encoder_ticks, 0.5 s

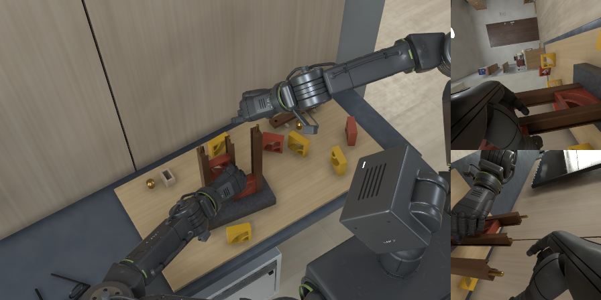R joints 134 30 -115 112 84 -41 10, 518 -9 331, 53 -16 -83, 31 95 1, 51, tips 13 -4 104, 12 82 105, 5 37 62, -8 34 55, -18 33 50. L joints 91 57 -111 118 27 3 -7, 506 63 164, 75 -40 -53, 34 92 -22, 21, tips 12 -16 105, 12 -63 106, 5 -36 62, -9 -34 55, -18 -33 50. Torso joints 653. Base. Camera -170 422 1304, 53 -27 -80, -52 -85 -5
3567,2385,736,3327,3004,1585,2159,51,13,-4,104,12,82,105,5,37,62,-8,34,55,-18,33,50,3079,2696,780,3394,2358,2081,1964,21,12,-16,105,12,-63,106,5,-36,62,-9,-34,55,-18,-33,50,653,0,0,2048

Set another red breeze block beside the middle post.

3475,2462,623,3401,2657,1503,2461,51,13,-4,105,12,82,105,5,37,62,-8,34,56,-17,33,50,3223,2554,531,3315,2317,2140,1991,20,11,-16,104,12,-62,106,5,-37,62,-9,-34,54,-18,-33,50,653,0,0,2048
